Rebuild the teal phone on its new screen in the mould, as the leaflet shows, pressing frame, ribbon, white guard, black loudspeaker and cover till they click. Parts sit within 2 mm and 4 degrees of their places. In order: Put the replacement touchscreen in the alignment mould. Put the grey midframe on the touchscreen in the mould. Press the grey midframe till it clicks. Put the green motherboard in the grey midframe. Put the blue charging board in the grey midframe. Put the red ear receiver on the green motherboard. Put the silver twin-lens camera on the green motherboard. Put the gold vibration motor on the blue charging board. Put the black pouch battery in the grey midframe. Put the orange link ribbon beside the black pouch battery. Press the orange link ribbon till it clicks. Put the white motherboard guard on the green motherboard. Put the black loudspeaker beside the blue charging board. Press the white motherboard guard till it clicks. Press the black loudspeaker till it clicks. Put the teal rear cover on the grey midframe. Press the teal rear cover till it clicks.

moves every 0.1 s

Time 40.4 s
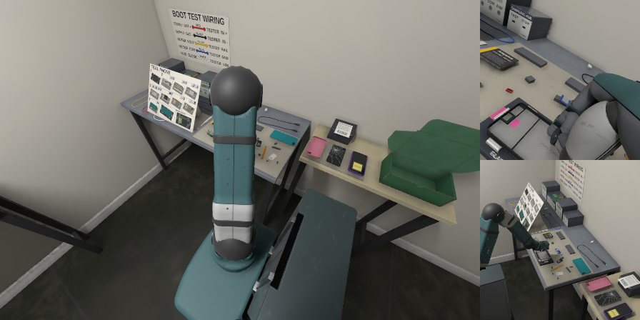C550 R500654417477594524534484593000t521544581i517548625m506544575e504538326 E441550

R499513499512481477500i500499500
R498512499511484480500
R498513499507491488500
R499513500503497495500
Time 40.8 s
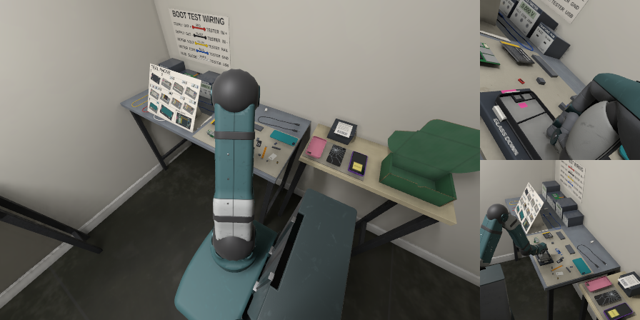C550 R500660417494594534510466594000t521544580i517547624m506543575e503541332 E441550

R500509500
R500504499500500500500
Ri500501500
hold
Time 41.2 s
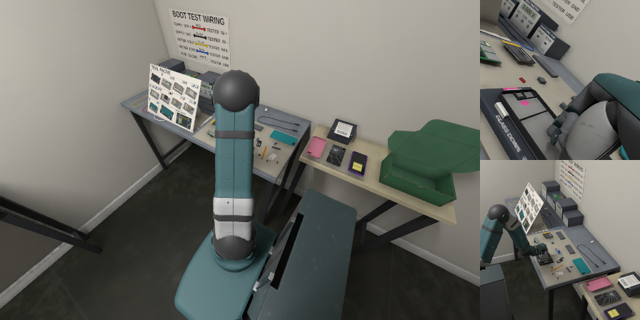C550 R500660417495593535510465593000t521544580i517548625m506543575e503542334 E441550

Ri500499500
Ri500499500
Ri500498499
Ri500499500
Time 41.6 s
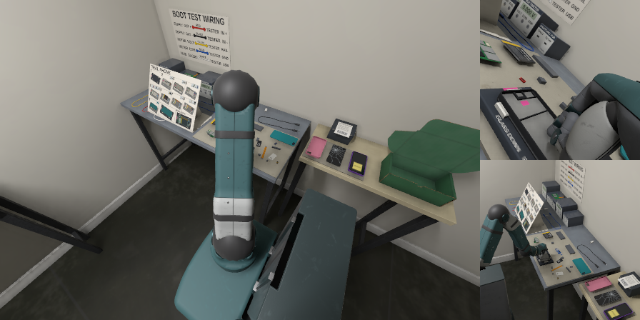C550 R500660417495593536510465593000t521544580i517548624m506543575e503542334 E441550

hold
Ri500501500
R500507500i500499500
R500511500i500498499
R500514500i500499500
